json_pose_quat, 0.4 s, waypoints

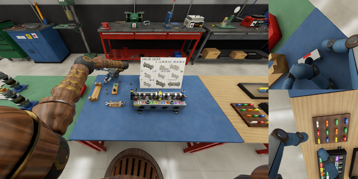R 500 -796 257, 0 0 -100, 74 -67 0, 39, tips 0 -29 179, 145 0 158, 0 29 178, -140 0 163. L 814 457 16, -12 78 -61, 99 14 -1, 85, tips 0 41 177, 140 0 160, 3 -64 184, 26 0 113. Base. Head 10 48. Camera 114 11 689, 65 12 -75, 18 -98 0
{"right": {"position": [0.500, -0.796, 0.257], "rotation": [0.000, -0.914, -0.407, 0.000], "gripper": 0.039, "thumb": [0.000, -0.029, 0.179], "index": [0.145, 0.000, 0.158], "middle": [0.000, 0.029, 0.178], "ring": [-0.140, 0.000, 0.163]}, "left": {"position": [0.814, 0.457, 0.016], "rotation": [0.334, -0.589, -0.679, -0.285], "gripper": 0.085, "thumb": [0.000, 0.041, 0.177], "index": [0.140, 0.000, 0.160], "middle": [0.003, -0.064, 0.184], "ring": [0.026, 0.000, 0.113]}, "base": [0.000, 0.000, 0.000], "head": [0.176, 0.841]}

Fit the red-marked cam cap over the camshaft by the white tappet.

{"right": {"rotation": [0.000, -0.914, -0.407, 0.001], "ring": [-0.146, 0.000, 0.157]}, "left": {"position": [0.813, 0.458, 0.018], "rotation": [0.321, -0.597, -0.682, -0.277], "gripper": 0.084, "thumb": [0.000, 0.042, 0.178], "middle": [0.003, -0.063, 0.183], "ring": [0.026, 0.000, 0.114]}}
